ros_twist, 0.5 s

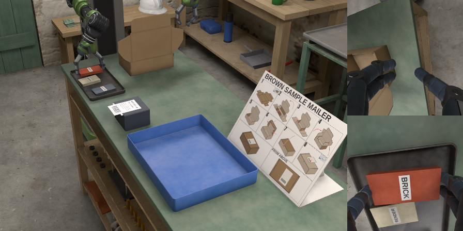R 524 -293 885, 0 3 -100, 1 100 3, 104, tips 0 -60 145, 12 61 147, -12 61 147. L 487 242 1013, 7 -34 -94, 31 90 -30, 30, tips 0 24 146, 12 -23 146, -12 -23 147. Base. Camera 2447 -839 1878, -75 39 -54, 46 89 0

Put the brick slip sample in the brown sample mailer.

right_twist: {linear: {x: 0.013, y: 0.155, z: 0.147}, angular: {x: 0.15, y: 0.01, z: 0.26}}
right_gripper: {position: 0.089}
right_thumb: {thumb_x: 0.000, thumb_y: 0.000, thumb_z: 0.000}
right_index: {index_x: 0.000, index_y: 0.000, index_z: 0.000}
right_middle: {middle_x: 0.000, middle_y: 0.000, middle_z: 0.000}
left_twist: {linear: {x: 0.000, y: 0.000, z: 0.000}, angular: {x: 0.00, y: 0.00, z: 0.00}}
left_gripper: {position: 0.030}
left_thumb: {thumb_x: 0.000, thumb_y: 0.000, thumb_z: 0.000}
left_index: {index_x: 0.000, index_y: 0.000, index_z: 0.000}
left_middle: {middle_x: 0.000, middle_y: 0.000, middle_z: 0.000}
cmd_vel: {linear: {x: 0.000, y: 0.000}, angular: {z: 0.000}}
